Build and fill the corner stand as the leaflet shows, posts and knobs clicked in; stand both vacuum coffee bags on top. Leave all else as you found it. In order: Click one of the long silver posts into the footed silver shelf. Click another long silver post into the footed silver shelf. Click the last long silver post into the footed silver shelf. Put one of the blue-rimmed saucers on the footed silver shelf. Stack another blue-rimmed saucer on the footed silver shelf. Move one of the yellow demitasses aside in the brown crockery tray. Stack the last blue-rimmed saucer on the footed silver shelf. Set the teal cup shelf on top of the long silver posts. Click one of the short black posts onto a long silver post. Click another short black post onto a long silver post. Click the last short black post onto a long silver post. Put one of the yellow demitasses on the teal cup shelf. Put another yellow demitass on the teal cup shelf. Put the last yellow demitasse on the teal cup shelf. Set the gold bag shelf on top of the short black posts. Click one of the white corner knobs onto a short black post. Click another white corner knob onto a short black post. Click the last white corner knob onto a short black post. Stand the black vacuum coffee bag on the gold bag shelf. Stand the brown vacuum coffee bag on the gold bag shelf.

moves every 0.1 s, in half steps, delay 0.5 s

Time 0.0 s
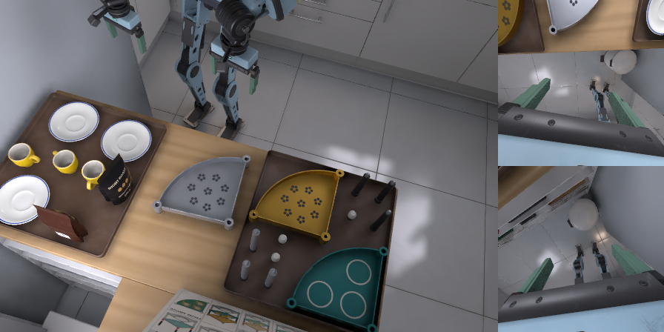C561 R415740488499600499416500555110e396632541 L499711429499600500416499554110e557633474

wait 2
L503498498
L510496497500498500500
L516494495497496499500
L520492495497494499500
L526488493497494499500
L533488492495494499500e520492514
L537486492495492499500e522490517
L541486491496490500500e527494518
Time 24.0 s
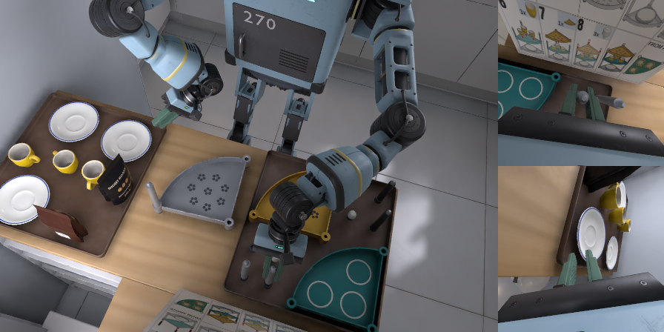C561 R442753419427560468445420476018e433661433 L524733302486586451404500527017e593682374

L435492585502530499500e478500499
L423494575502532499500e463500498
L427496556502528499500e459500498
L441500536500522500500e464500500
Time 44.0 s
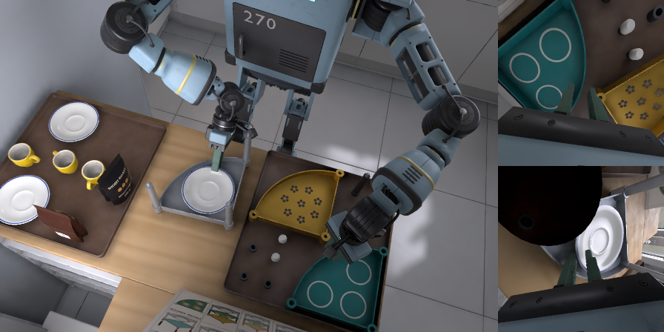C561 R489756384484582446476443421018e435671432 L566749321487599493455500589026e625683380

R415498488495534508500e479496514
R409500514493536509500e475496520
R410498528493536509500
R412498532495534508500
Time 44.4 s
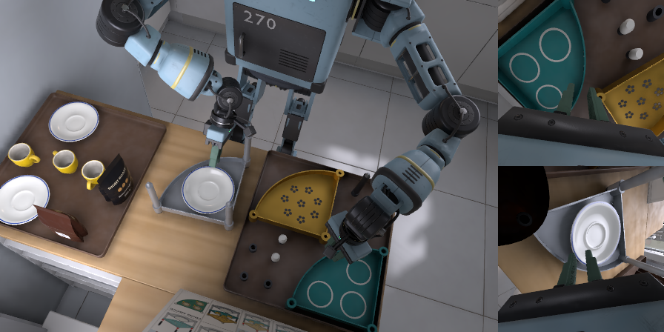C561 R486750384481585451471447420018e434665432 L566749321487599493455501589026e626683380

R410500533495534510500
R408498533495536510500e469500526
R410498535495536508500e472498527
R412498534495536508500e470500528
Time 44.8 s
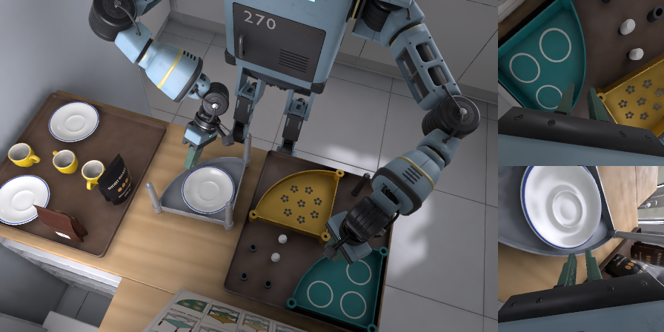C561 R468749383464581454455442432018e429664436 L566749320487599493455501589026e625683380

R413498536495536508500e464518536
R414502540495536510500e463530543
R418502543493534511500e468522539
R423502547493534509500e474510535
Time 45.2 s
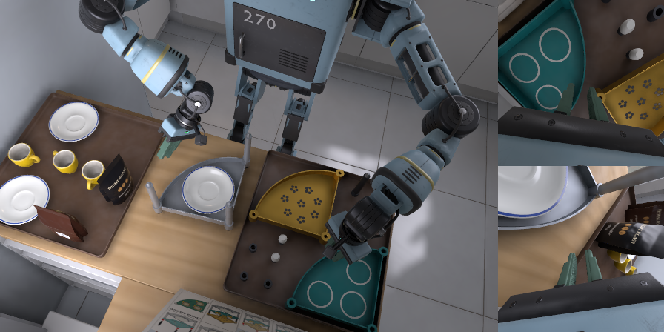C561 R448749390448577463443436448018e422665442 L566749321487599493455500589026e625683380

R427510556495536508500
R431506557495536508500
R435510562495536510500
R436512564495536510500
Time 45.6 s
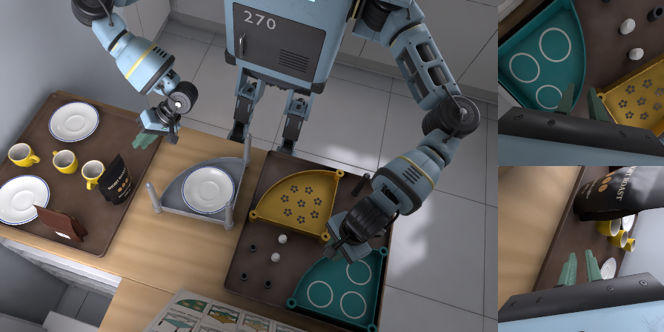C561 R430749398435571475436430467018e414668450 L566749320487599493455501589026e625683380

R445510558495532508500e484506531
R456508548496526506500e485502524
R473504531497516503500
R488504515
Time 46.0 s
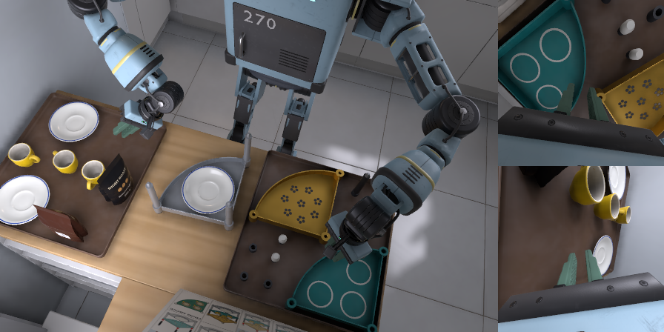C561 R414750410426566491435425487018e408670458 L566749321487599493455501589026e625683380

L499496498
hold
hold
hold
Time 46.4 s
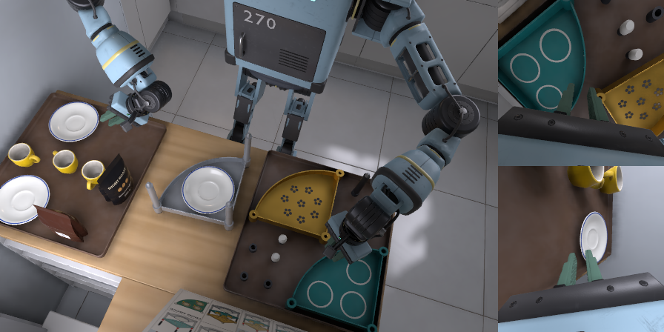C561 R403752422422562505438422504018e405672464 L566749321487599493455500589026e625682380

hold
hold
hold
R501502497
hold
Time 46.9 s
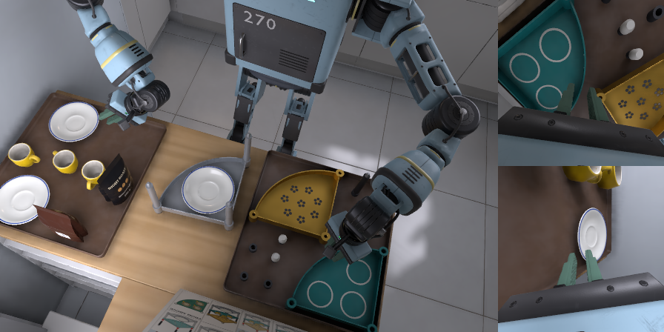C561 R403752423422562506438422505018e404673466 L566749321487599493455500589026e625683380

R502502499
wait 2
R496502501
R485510501501500502500
R474518503
R468522505501500502500
R467522503501500502500
R469522503501500502500
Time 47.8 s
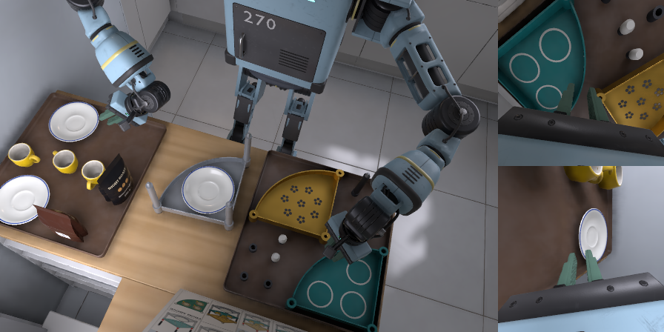C561 R403753422422562505438422505018e404673465 L566749321487599493455500589026e625683380

R471518502501500502500e495522517
R482512502
hold
hold
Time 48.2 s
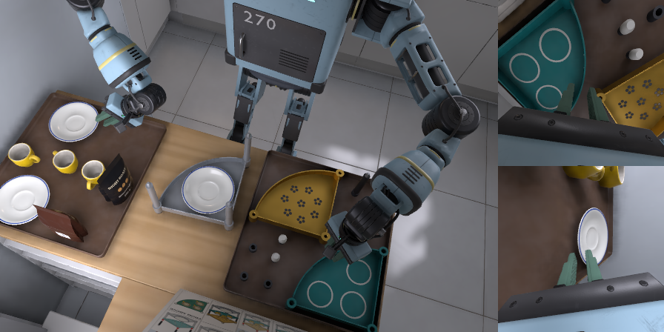C561 R398756423421561506439421505018e403674467 L566749321487599493455500589026e625683380

R500500500500500500482
hold
hold
hold
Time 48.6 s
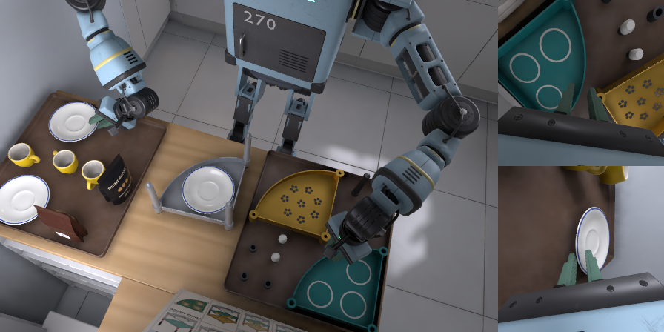C561 R392760424420560507440420504018e403678469 L566749321487599493455501589026e625683380

hold
hold
hold
R502482499
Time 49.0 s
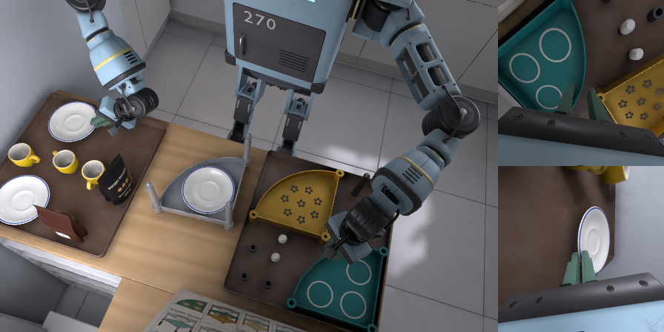C561 R392760424420560506440420504005e403678469 L566749321487599493455500589026e625683380

R502462499498498494500
R510452498498496494500
R519450499499492498500
R547458500500482500500
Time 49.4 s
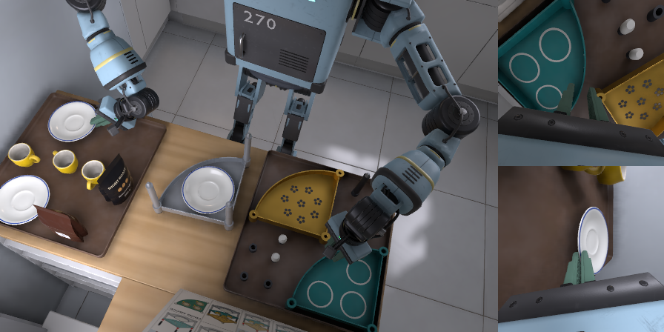C561 R392759424419559506441419504004e403678469 L566749321487599493455500589026e625683380

R571470502499472503500e502486495
R588476502499466503500e507490483
R593480498499464503500e510496475
R595484493501462502500e516502462
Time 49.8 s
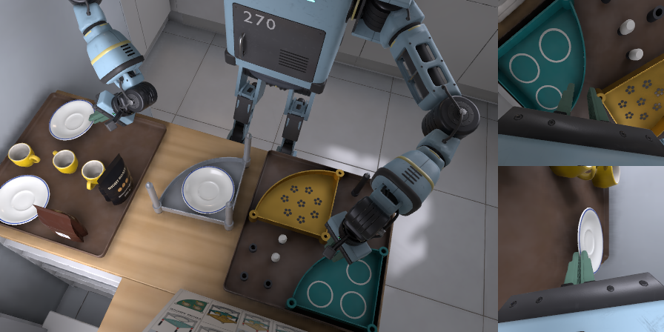C561 R393753424421561505439421504002e401674472 L565749321487599493455500589026e625683380

R596486484499462503500e523504451
R597492473499464503500e531508440
R600494464499464503500e539510433
R600498459501462502500e545510430
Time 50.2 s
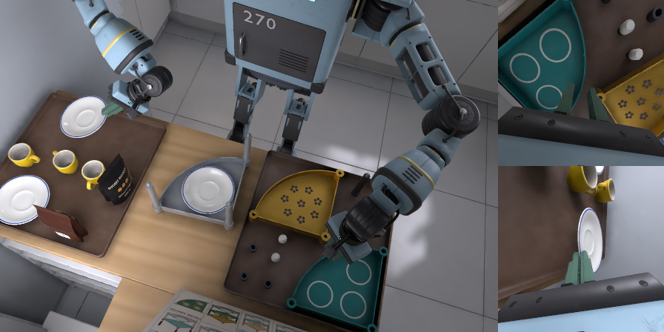C561 R407746424421561489440421493002e401671472 L566749321487599493455501589026e625683380

R600500459500462500500e548510434
R601500457498462501500e553508434
R601498455499464503500e558506436
R595498451499464503500e557502445
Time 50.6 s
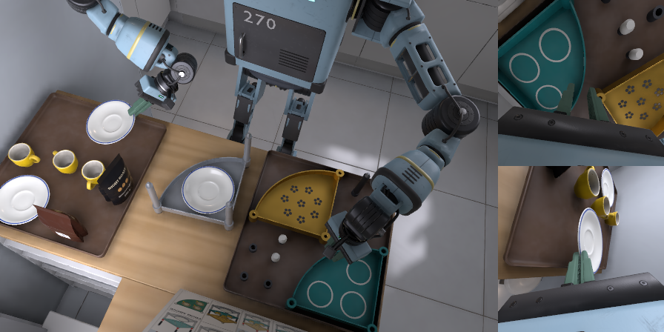C561 R427743421426560468445420477002e405672462 L566749321487599493455501589026e625683380

R593500445498462501500e552496451
R588500443498462501500e549492459
R582498438498464501500e545488465
R579496431498464501500e540484470
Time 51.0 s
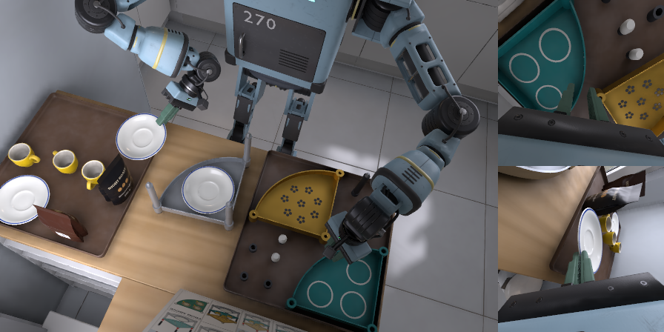C561 R449743412438559448454419463002e416674448 L566749321487599493455500589026e625683380

R573500431498464501500e535484474
R559498440498468501500
R545498454499476503500
R525498474498486501500
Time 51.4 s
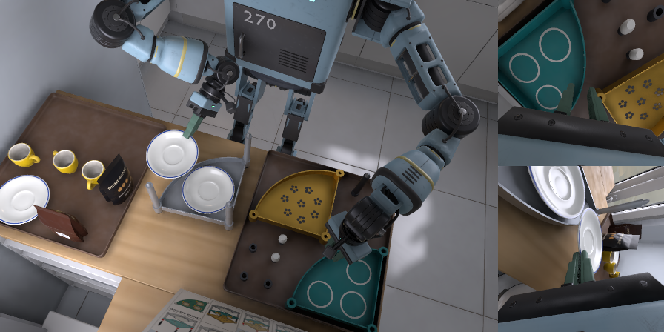C561 R469743400454558433467419452002e427673437 L566749321487599493455500589026e625683380

hold
hold
R498498501
hold
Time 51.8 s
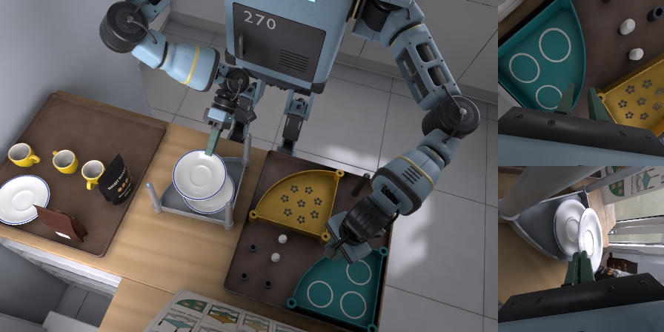C561 R485743386472558423480418446002e435670432 L566749321487599493455500589026e625683380

hold
hold
R500518500496502501500
R501534497
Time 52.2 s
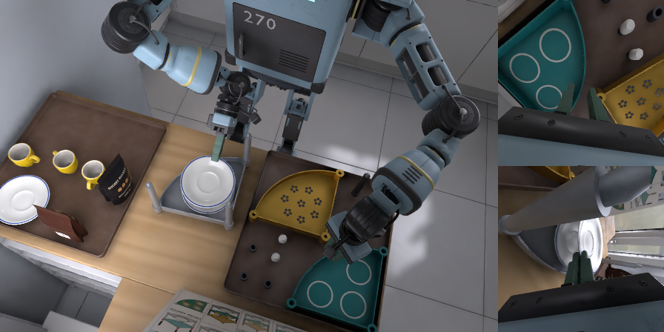C561 R488743383477557421484418445002e436669431 L566749321487599493455501589026e625683380

R501536497496502501500
R501526497e511516496
R501524502
R500518500
R501512502
